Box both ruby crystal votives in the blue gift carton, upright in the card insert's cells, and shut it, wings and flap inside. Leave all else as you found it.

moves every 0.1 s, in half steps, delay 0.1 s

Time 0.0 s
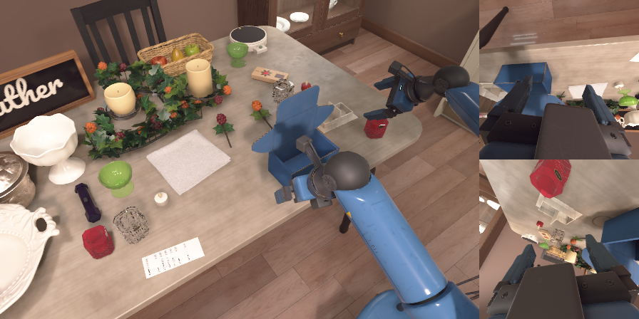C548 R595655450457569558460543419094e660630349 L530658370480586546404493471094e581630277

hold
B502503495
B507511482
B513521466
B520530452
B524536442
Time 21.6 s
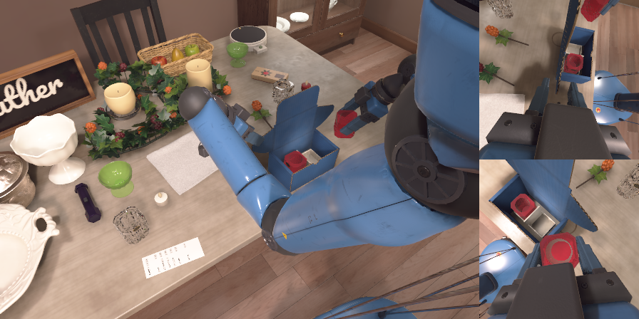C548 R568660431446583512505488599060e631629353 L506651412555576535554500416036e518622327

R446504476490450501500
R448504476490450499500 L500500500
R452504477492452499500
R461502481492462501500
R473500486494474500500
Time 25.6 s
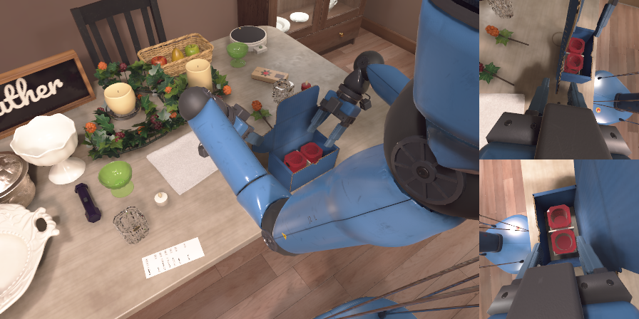C548 R554665425451582469446500584055e620621372 L506651412555576535554500416036e518622327

R556442552494500506500
R543452565494500506500
R519472575494500506500
R499490574496500504500
R490500559498500502500
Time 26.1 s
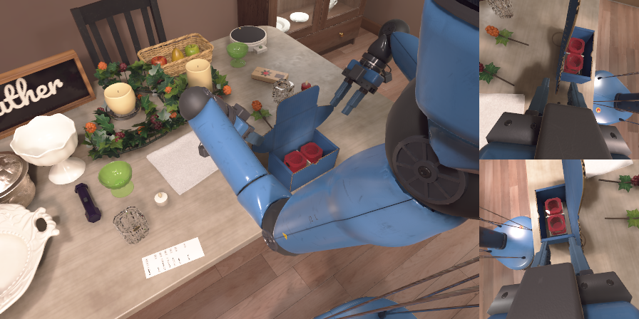C548 R566651440446577466446500584036e623615385 L506651412555576535554500416036e518622327

R489502537500502502500
R493502517
hold
R502498500500500500500
hold
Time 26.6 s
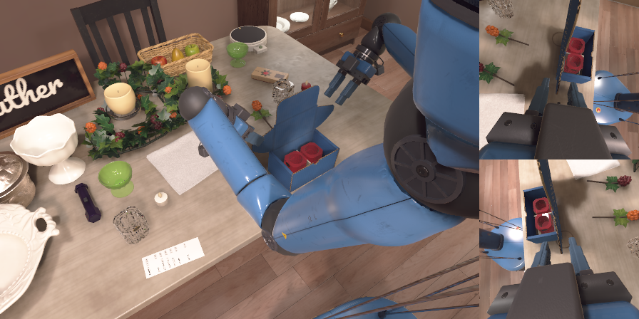C548 R564652449445576465447500585036e621608393 L506651412555576535554500416036e518622327

R500500500
R498502498 L500502500
R494508496 L506508502
R489514493 L512514505500498498500
R483522489 L517522509
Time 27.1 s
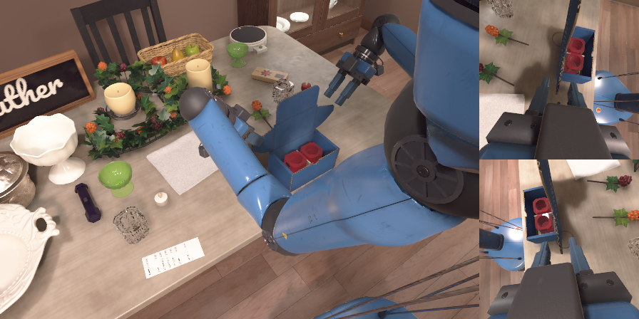C548 R564652449445576465447500585036e620608393 L507652413555576535554500416036e518622326

R479528487500498500464 L519526511502500500464
R483524489 L517524511
R487516491 L513518509
R494510494 L508508503
R498502498
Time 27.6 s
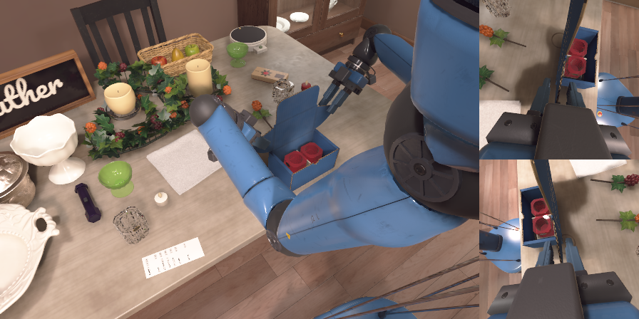C548 R559659446445576464446501584018e618608392 L511659415555575536554500416026e520623326

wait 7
R500496500
hold
hold
R502496496500510502500 L504498496500490500500
R503498492500522502500 L506498494500478500500
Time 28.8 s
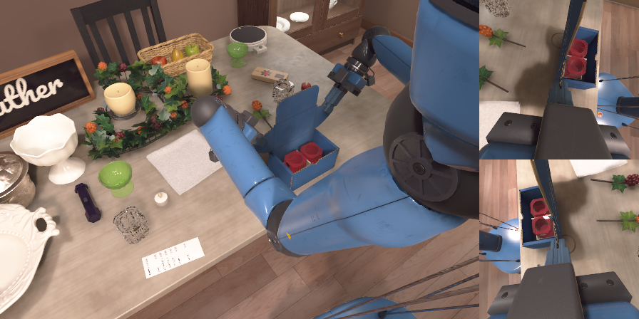C548 R559659446445576464446501584002e618609392 L511659415555575536554500416002e520623326

R505498486500536500500 L509498491500466500500
R505498482500550500500 L513498489500456500500
R505498480500554500500 L515498489500450500500
R503498480500554500500 L515498489500448500500
R499500482500554500500 L517500491500446500500
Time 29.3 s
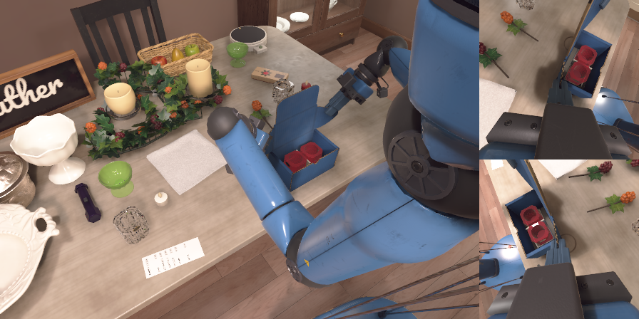C548 R560659443436576487481500598002e625621375 L514659413539575553580500440002e529628313

R497500482500556500500 L518502493498444500500
R495500482500556500500 L518500495498446500500
R495500482500552502500 L518500497500448500500
R495498482500552502500 L518500499500448500500
R493500480502556502500 L518500499500450500500
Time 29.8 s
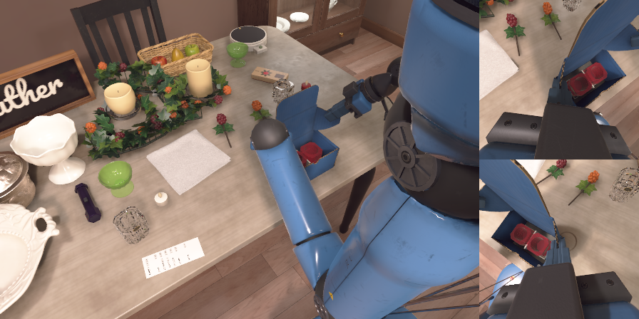C548 R560659438438576522534500594002e630628354 L518659411507575566599500490002e538630298

R491502483502554504500 L518502499502450500500
R491502483504550506500 L518502499504450500500
R493504482507548508500 L518502501506452502500
R495506482511544513500 L516504501510456503500
R497508484517534517500 L516506499514464505500
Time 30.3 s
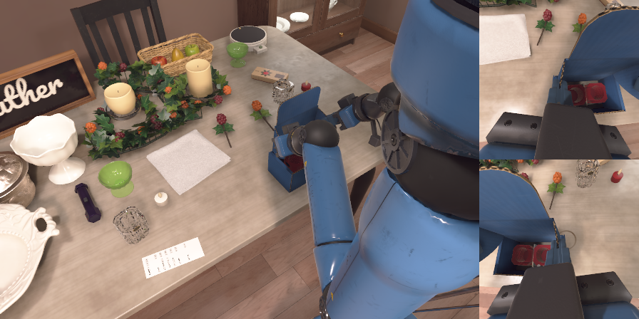C548 R558659434456572554577499564002e634630341 L523659411473572564592501539002e539630295

R501512484521522519500 L514508493519472507500
R505516484528512522500 L511512489525482510500
R509520485534504524500 L511514487527490516500
R511520485533500520500 L509516485527496516500
R511520487529498518500 L507516487527500516500
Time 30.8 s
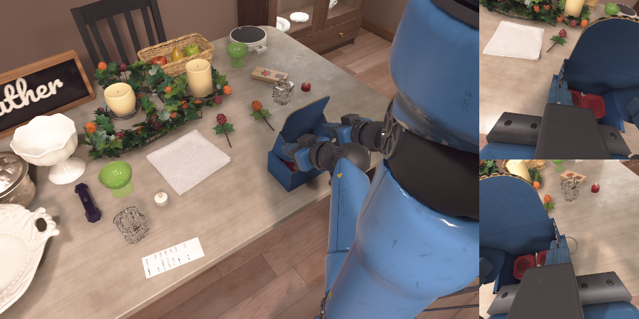C548 R558662430457549576588502548002e643630332 L527662410450552570581498559002e538630291

R509520491523498514500 L505514490521502515500
R508516493519498511500 L503512492517504513500
R508514493517496509500 L502512494517504513500
R508514495515496507500 L502512494517504513500
R504512496512496505514 L503512492517504515500
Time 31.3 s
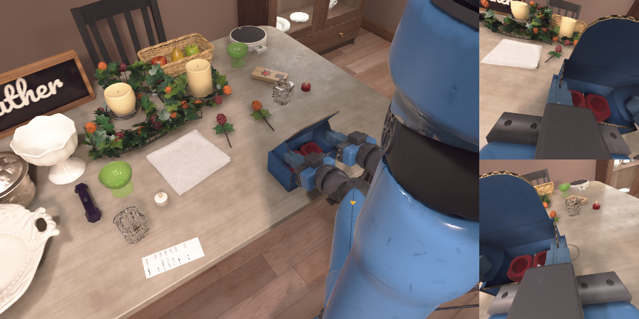C548 R560666428450524583586502551002e647630328 L528666407446528580582497557002e536630287

R502510496506498504500
L502504496504500504500
hold
hold
hold
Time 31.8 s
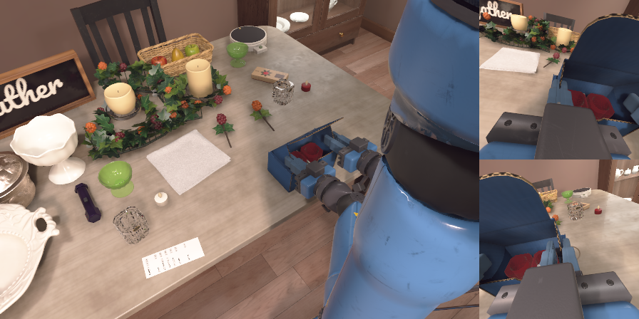C548 R560668427448517584585501553016e647630328 L528668406446517582584499555002e536630287

hold
hold
hold
R500502500
hold
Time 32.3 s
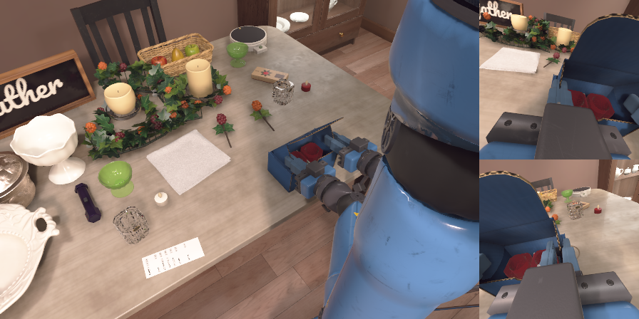C548 R560668427448517584585501553016e647630328 L528668406446517582583499555002e536630287

hold
R511496485
R518492473500500500484
R518486467496500496500
R514480467489500493500
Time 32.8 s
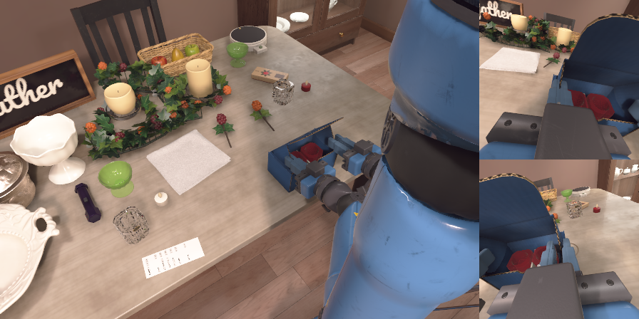C548 R563667423448518584585501552016e650629326 L528668406446517582583499555002e536630287

R508478471487500491500
R502478476485498489500
R498478478483498489500
R496472476479500487500
R494460472473500482500
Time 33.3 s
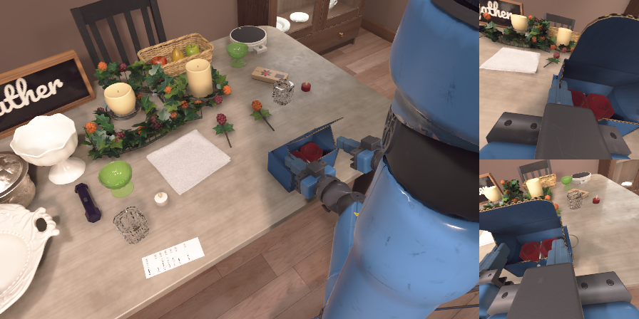C548 R564661415450535580585501553000e657627322 L528668406446517582583499555002e536630287

R489450465466498476500
R482442465462498475500
R472432472460498475500
R465428480458498473500
R455432493458500473500
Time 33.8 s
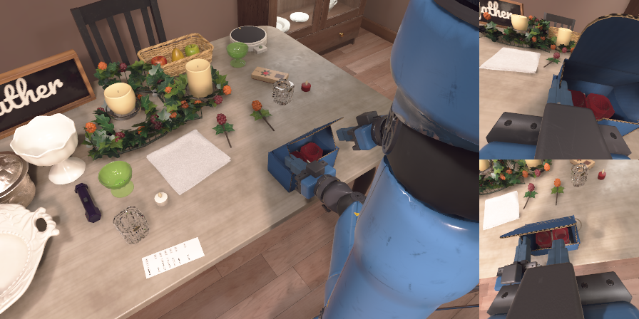C548 R559645407461569561584500554000e649629329 L528668406446517582583499555002e536630287

R449446512464500476500
R448476534477502484500
R461508539487502493500
R483530519
R504542496
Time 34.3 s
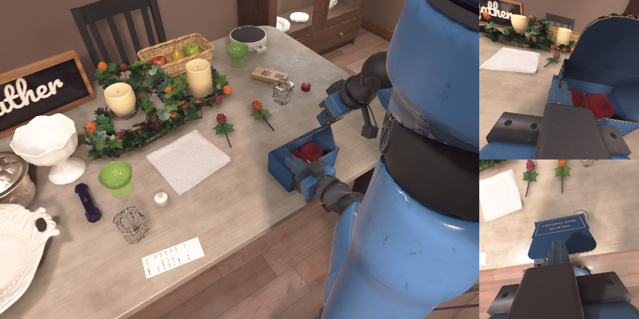C548 R547639412472586542584500554000e621628348 L528668406446517582583499555002e536630287

R515546479504500502500
R518548473504500502500
R516552477504502504500
R513552485504502504500 L500500500498500498514
R507544491
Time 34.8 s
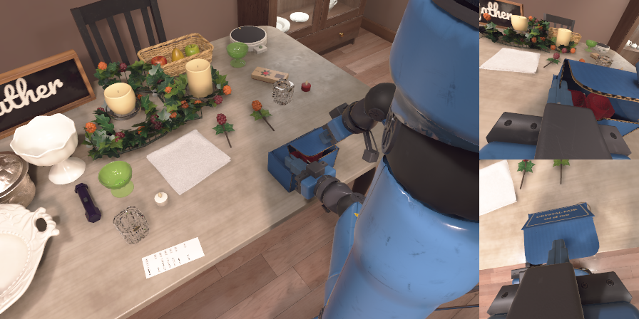C548 R550652407471584545584500554000e630630341 L528668406446517582583499555002e536630287

R504528496502500500500
R502514498
hold
L500500500500500500500
hold
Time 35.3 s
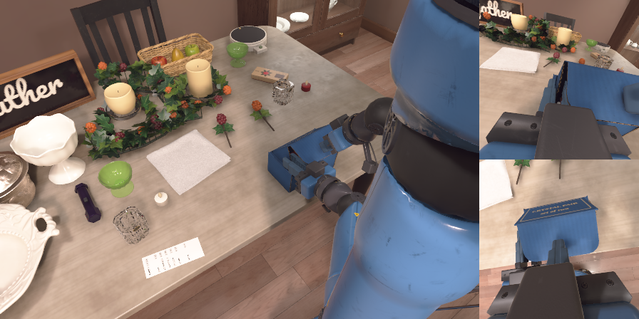C548 R551657406471584546584500554000e634630339 L528668406446517582583499555016e536630287

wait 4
L500502502
hold
hold
L507496487
L514494473498500498484
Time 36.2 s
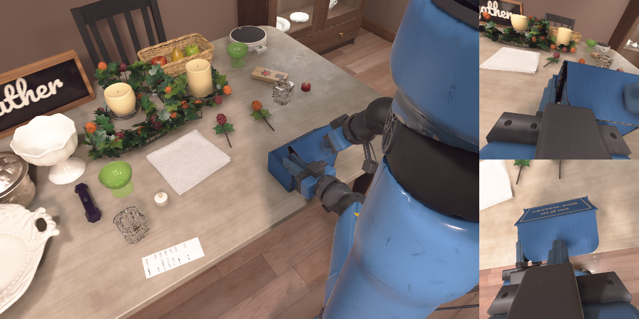C548 R551656406471584546584500554000e634630339 L528668406446517582583499555016e536630287

L503494458487504493500
L486494447477508488500
L473492460471514486500
L466492478469520488500
L471490492475524492500
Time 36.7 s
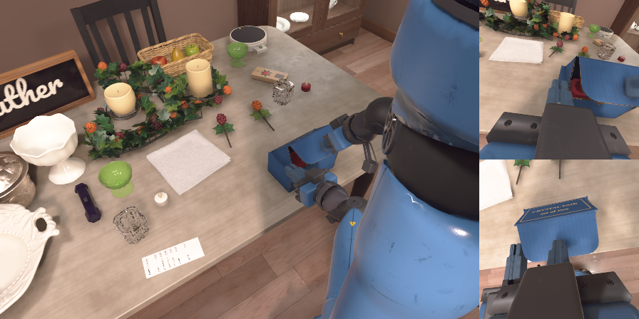C548 R551656406471584546584500554000e634630339 L527666396453535581587500550000e532627273

L480488503482526495500
L487488511486528497500
R498508504504500504500 L489488513488530499500
R496516506509500507500 L491486515488530499500
R494520506513500507500 L493486517488534499500
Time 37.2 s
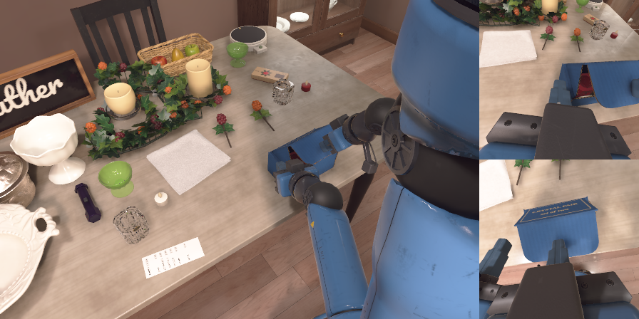C548 R551657406470583547584500554000e634630339 L521663396476551583596503526000e540626268

R495518508515500509500 L493486521488538501500
R495518508517500511500 L492484523486542501500
R495516510519500513500 L490478529482552499500
R493514511519500513500 L492476535480560499500
R493512511521500513500 L501476542482564501500
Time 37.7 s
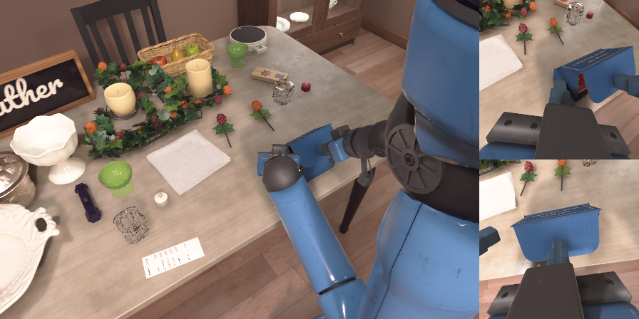C548 R550662408462572559584500554000e641630335 L518658402508562578599503487000e544629283

R493510511521500513500 L512480551484566501500
R495508510521500513500 L529486564486564503500
R495508510521500515500 L543492567490556505500
R495508512521500515500 L556502550494538502500
R495506510521500513500 L558510530496520502500
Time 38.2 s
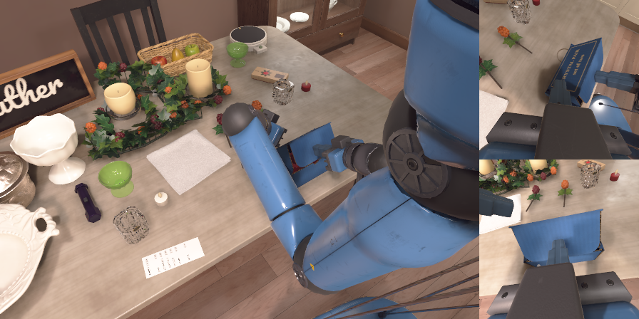C548 R548664411454553571584500554000e646630332 L524654417546572552575500433000e529628316

R495504508519500511500 L549512513498508502500
R494502506515500509500 L534512504500502500500
R496502504508500505500 L516508501
L504502500
hold
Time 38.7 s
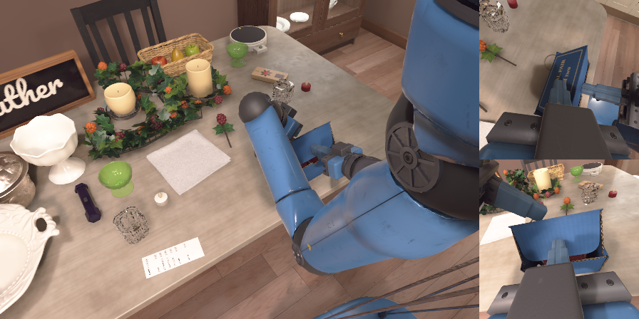C548 R547665413450537578584500554000e646630332 L535656422550573546568500426000e530627320

R498500502
hold
hold
hold
R500504500500498502500 L504504494
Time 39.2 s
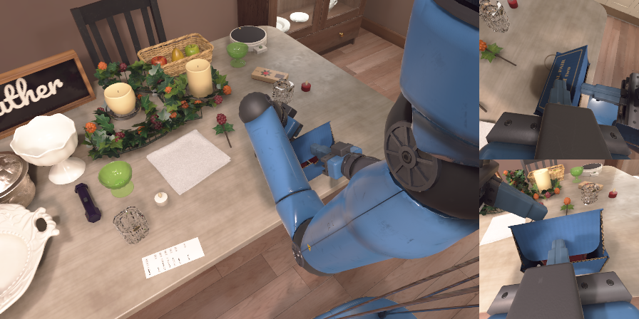C548 R546665413450537578584500554000e646630332 L535656421550573546568500426000e530627320

R502506498502498502500 L507508487
R504510496504500502500 L509510487
R504512494504500504500 L509510485
R505512492 L511512483
R507508491 L513514481
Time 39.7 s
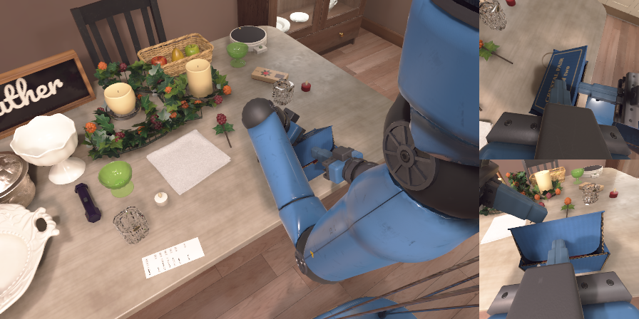C548 R547668412449534579584500555000e647630332 L537658419550573547568500427000e532628317

R513500485500500498500 L513516481
R523492480498500496540 L513518483
R537488489487496491540 L511518485
R548486503479492485540 L511520483
R553484512477490482540 L511522485
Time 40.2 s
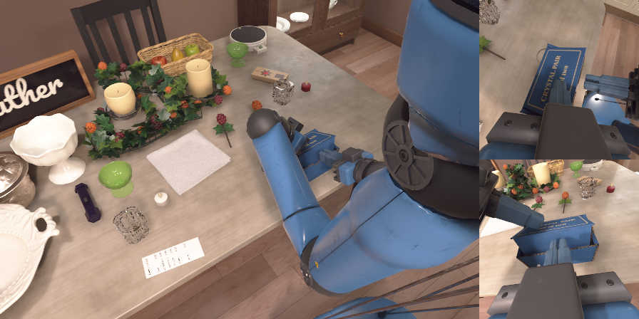C548 R554667409449542575583500556011e653629329 L539663415550573547568500427000e533629312

R551484516475488480540 L509524487
R551484516475488480527 L507526487
R551484516475486480500 L507526489
R545486513477488482500 L505522492
R537488511481490483500 L504518494
